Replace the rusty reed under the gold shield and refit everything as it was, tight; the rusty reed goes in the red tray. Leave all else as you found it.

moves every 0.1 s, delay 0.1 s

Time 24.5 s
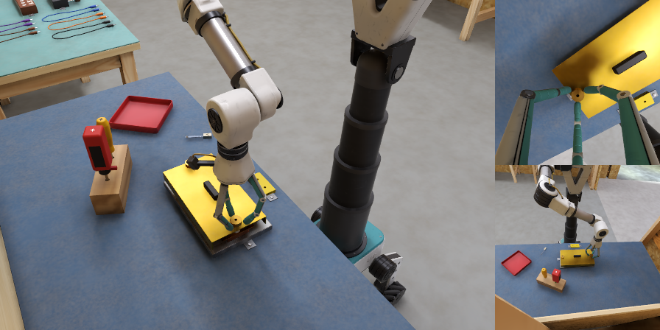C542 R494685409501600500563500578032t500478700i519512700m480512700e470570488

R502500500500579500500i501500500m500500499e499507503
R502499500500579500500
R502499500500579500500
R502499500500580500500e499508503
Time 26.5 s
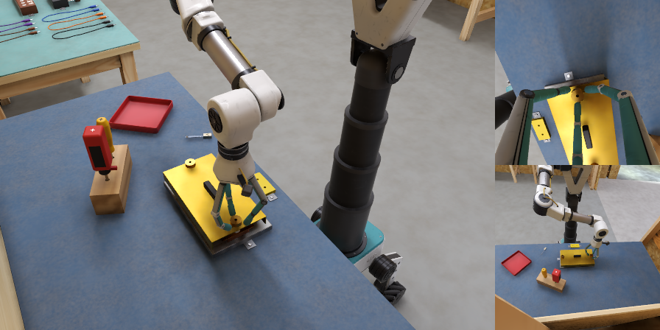C542 R494685409500600500403500523034t500477700i520512700m480512699e470585494

R502499500
hold
hold
R501499500500498500500t500503500i497498500m502499500
R501499500500495500500t500505500i495497500m504498500
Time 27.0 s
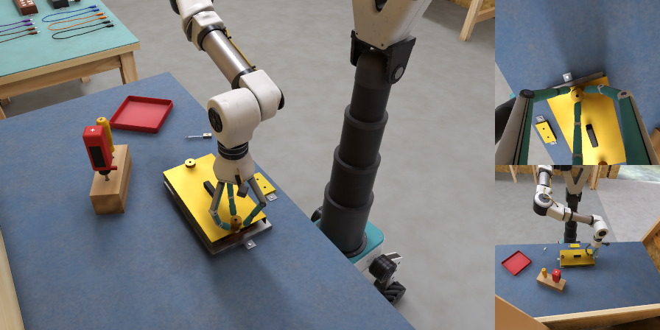C542 R494685409500600500404500529034t500477700i520512700m480512699e470585494

R501499500500492500500t500505500
R501499500500491501500t500505500i495497500m504498500
R501499500500490501500t500500499i495497500m504498500
R501499500500487501500t500503499i497498499m502499499
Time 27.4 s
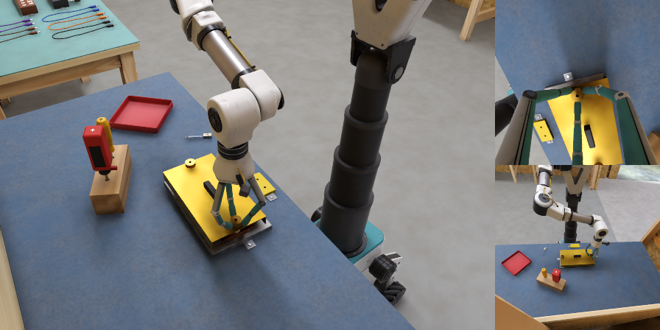C542 R494685409500600500403500522025t500481700i516509700m483510699e470585494

R501499500500469500500t500508498i493496497m507496498
R502499500500449500500t500512497i488493495m512494496e499491497
R501499500500433500500t500512496i487491494m515494495
R501499500500425500500i487490494
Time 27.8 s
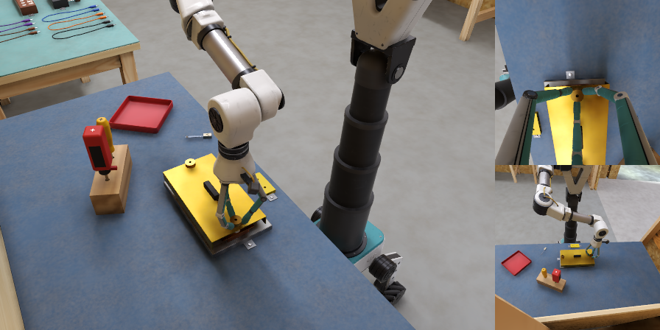C542 R494685409500600500400500494023t500482699i514509700m484508699e470584493

R501499500500423500500e500487494
R501498500500422500500
R501498500500422500500
R501498500500421500500e500489496
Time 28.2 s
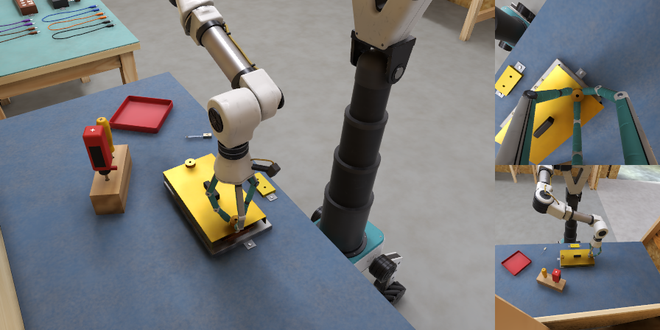C542 R494685409500600500437500422022t500483699i514509699m484508699e470580492

R501499499500421500500
R501498499500421501500e501487494
R501498499500422501500
R501498499500422500500i487490495m514495496
